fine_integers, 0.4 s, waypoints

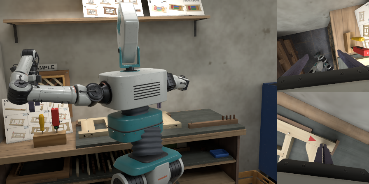R 481 -567 99, 0 0 -100, -18 -98 0, 5. L 330 419 306, 0 0 -100, 88 -47 0, 128. Base. Camera -1072 835 620, 78 -60 -19, -62 -79 -4
48083,-56728,9892,-31233,2909,-7,462,33042,41939,30594,26933,16111,22,12800,0,0,0

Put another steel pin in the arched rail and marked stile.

48085,-56728,9263,-31316,2918,31,0,33042,41938,30599,26935,16110,23,12800,-1,0,-3
